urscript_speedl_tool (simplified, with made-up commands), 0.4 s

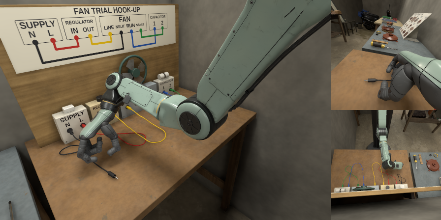R -222 423 444, 22 91 -35, -86 0 -52, 18, tips 23 30 128, 23 82 130, 8 53 90, -13 48 79. Base. Camera 465, -2 48 88, 100 4 0

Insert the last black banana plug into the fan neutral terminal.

speedl(in_tool([-0.003, -0.002, 0.021, 0.02, 0.00, -0.09]), a=5)
rq_move(214)
set_thumb([0.000, 0.000, 0.000])
set_index([0.000, 0.000, 0.000])
set_middle([0.000, 0.000, 0.000])
set_ring([0.000, 0.000, 0.000])
set_base([0.000, 0.000, 0.000])
